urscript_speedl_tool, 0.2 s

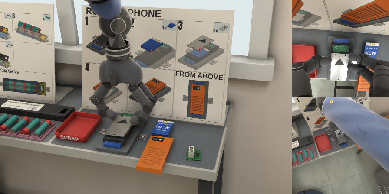R -77 497 829, 2 100 0, 95 -1 -30, 43, tips 0 -35 160, 15 31 160, -15 30 160. Camera 533, -2 46 89, 100 4 0

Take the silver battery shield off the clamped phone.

speedl(in_tool([0.000, -0.001, -0.009, 0.00, 0.00, 0.00]), a=5)
rq_move(208)
set_thumb([0.000, 0.000, 0.000])
set_index([0.000, 0.000, 0.000])
set_middle([0.000, 0.000, 0.000])
